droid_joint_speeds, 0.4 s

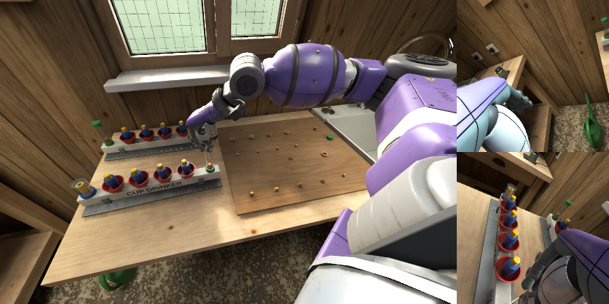R joints 118 82 -90 126 83 -55 13, 443 -247 160, 0 0 -100, 83 55 0, 5, tips 17 33 125, 22 51 124, 6 55 123, -10 43 56. L joints 127 89 -61 121 91 -92 32, 398 360 341, 0 0 -100, -100 0 0, 96, tips 15 12 123, 21 -106 124, 4 -106 125, -13 -107 122. Torso joints 427. Base. Head -44 44. Camera 146 -57 473, 52 -50 -69, -69 -72 0

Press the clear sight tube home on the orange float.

[-0.03, -0.02, 0.03, 0.00, -0.04, 0.01, 0.03, 1.00, 0.002, 0.003, 0.001, 0.000, 0.000, 0.000, 0.000, 0.004, 0.001, 0.000, 0.000, 0.003, 0.00, -0.02, 0.00, -0.01, -0.01, 0.00, 0.00, 0.00, 0.000, 0.000, 0.000, 0.000, 0.000, 0.000, 0.000, 0.000, 0.000, 0.000, 0.000, 0.000, -0.001, 0.000, 0.000, 0.000, 0.00, 0.00]
